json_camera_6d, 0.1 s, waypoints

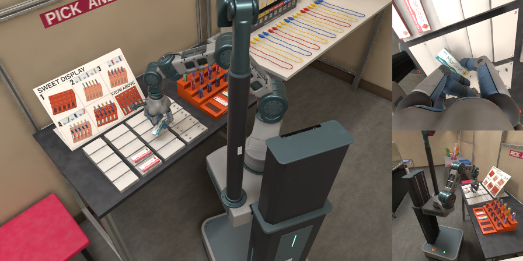R -157 -30 1361, -1 68 74, 33 -69 64, 0, tips 0 23 127, 21 0 160, 0 -18 94, -23 0 160. Base. Camera 1875, -6 -70 -71
{"arm": {"position": [-0.157, -0.030, 1.361], "rotation": [-0.944, -0.250, 0.217, 0.331, -0.692, 0.641], "gripper": 0.000, "thumb": [0.000, 0.023, 0.127], "index": [0.021, 0.000, 0.160], "middle": [0.000, -0.018, 0.094], "ring": [-0.023, 0.000, 0.160]}, "base": [0.000, 0.000, 0.000]}

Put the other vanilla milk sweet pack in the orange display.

{"arm": {"position": [-0.106, -0.058, 1.388], "rotation": [-0.995, -0.067, 0.070, 0.097, -0.732, 0.674], "gripper": 0.000, "thumb": [0.000, 0.028, 0.121], "index": [0.005, 0.000, 0.152], "middle": [0.000, -0.023, 0.094], "ring": [-0.005, 0.000, 0.152]}, "base": [0.000, 0.000, 0.001]}
